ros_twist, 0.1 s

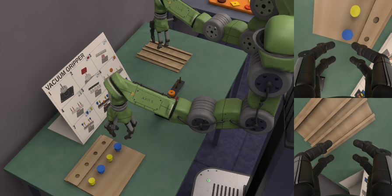R 527 -409 129, 0 0 -100, -61 79 0, 43, tips 18 -30 146, 18 29 146, -18 30 146, -18 -29 146. L 540 172 99, -1 -1 -100, 100 3 -1, 33, tips 18 25 146, 18 -24 147, -18 -24 147, -18 24 147. Base. Camera 227 949 1130, 18 -68 -71, -97 -26 0

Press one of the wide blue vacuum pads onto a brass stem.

right_twist: {linear: {x: 0.000, y: 0.000, z: 0.000}, angular: {x: 0.00, y: 0.00, z: 0.00}}
right_gripper: {position: 0.043}
right_thumb: {thumb_x: 0.000, thumb_y: 0.000, thumb_z: 0.000}
right_index: {index_x: 0.000, index_y: 0.000, index_z: 0.000}
right_middle: {middle_x: 0.000, middle_y: 0.000, middle_z: 0.000}
right_ring: {ring_x: 0.000, ring_y: 0.000, ring_z: 0.000}
left_twist: {linear: {x: 0.032, y: 0.057, z: -0.030}, angular: {x: -0.02, y: 0.03, z: -0.19}}
left_gripper: {position: 0.033}
left_thumb: {thumb_x: 0.000, thumb_y: 0.000, thumb_z: 0.000}
left_index: {index_x: 0.000, index_y: 0.000, index_z: 0.000}
left_middle: {middle_x: 0.000, middle_y: 0.000, middle_z: 0.000}
left_ring: {ring_x: 0.000, ring_y: 0.000, ring_z: 0.000}
cmd_vel: {linear: {x: 0.000, y: 0.000}, angular: {z: 0.00}}
